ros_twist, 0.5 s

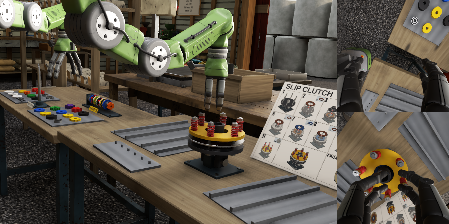R 578 -305 1019, 0 0 -100, 87 49 0, 24, tips 18 -20 146, 18 20 147, -18 19 147, -18 -19 147. L 622 416 1036, 1 0 -100, 100 9 1, 126, tips 19 74 147, 18 -74 147, -18 -74 146, -18 74 147. Base. Camera -482 -799 1250, 83 52 -22, 54 -84 6

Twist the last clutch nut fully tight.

right_twist: {linear: {x: -0.032, y: -0.106, z: -0.001}, angular: {x: -0.01, y: 0.01, z: 1.59}}
right_gripper: {position: 0.024}
right_thumb: {thumb_x: 0.000, thumb_y: 0.000, thumb_z: 0.000}
right_index: {index_x: 0.000, index_y: 0.000, index_z: 0.000}
right_middle: {middle_x: 0.000, middle_y: 0.000, middle_z: 0.000}
right_ring: {ring_x: 0.000, ring_y: 0.000, ring_z: 0.000}
left_twist: {linear: {x: 0.000, y: -0.001, z: 0.000}, angular: {x: 0.00, y: 0.00, z: 0.00}}
left_gripper: {position: 0.126}
left_thumb: {thumb_x: 0.000, thumb_y: 0.000, thumb_z: 0.000}
left_index: {index_x: 0.000, index_y: 0.000, index_z: 0.000}
left_middle: {middle_x: 0.000, middle_y: 0.000, middle_z: 0.000}
left_ring: {ring_x: 0.000, ring_y: 0.000, ring_z: 0.000}
cmd_vel: {linear: {x: 0.000, y: 0.000}, angular: {z: 0.000}}
